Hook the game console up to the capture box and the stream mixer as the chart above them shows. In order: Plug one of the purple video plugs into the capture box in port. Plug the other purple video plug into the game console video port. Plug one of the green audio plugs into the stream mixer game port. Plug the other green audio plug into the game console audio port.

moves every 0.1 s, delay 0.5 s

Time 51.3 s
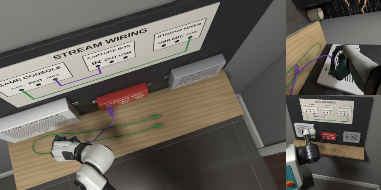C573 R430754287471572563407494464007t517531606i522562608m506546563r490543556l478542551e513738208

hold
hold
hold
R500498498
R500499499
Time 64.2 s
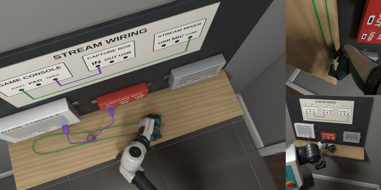C573 R516792305571568518476500597010t517529606i517565608m506544574r490540567l478539559e534747209

hold
Ri500495500
Ri501495500
Rt500501500i501495500
Rt500502500i501495500
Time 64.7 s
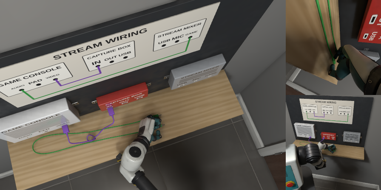C573 R516793305571568517476500597010t517529606i517565608m506544574r490540567l478539559e534747209

R500499498t500499499i500498499r500500499
Rt501503497i501497497m500500498r500500498l501500499
Rt501506496i501494495m500500497r500500497l501500497
Rm500500497r500500497
Rt501505498i501495497m500500497r500500497l501501497
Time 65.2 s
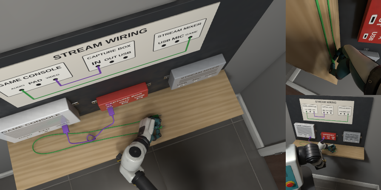C573 R516792305571568517476500597002t517534607i519558609m506544574r490540567l478539559e534747209

Rt500502499i500497499m500500497r500500497
Rt500501499i500498499m500500497r500500497l500500498
Rm500500497r500500497l500500498
Rm500500497
Rm500500497r500501498l500501499
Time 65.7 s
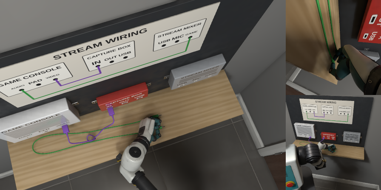C573 R516793305571568517476500597001t518534606i519557607m506544571r490540563l479539557e534747209

Rl500501499
hold
Rr499502499
hold
hold
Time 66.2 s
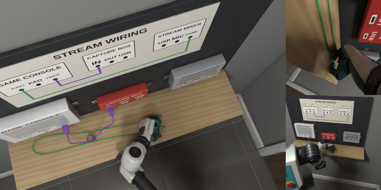C573 R516793305571568517476500597001t517534606i518557608m507544566r490540559l479540553e534747209

R500491499t501503498i501495497
R500483499t501507497i502492496
R499476499499499500500t501507496m500501499r500500499l500501499
R498475497497497501500t501509496i502490495m500501498r500501498
R495477495494494502500l500501499
R492481493490491502500l500500499
R490484491488487503500
R489486490488485504500
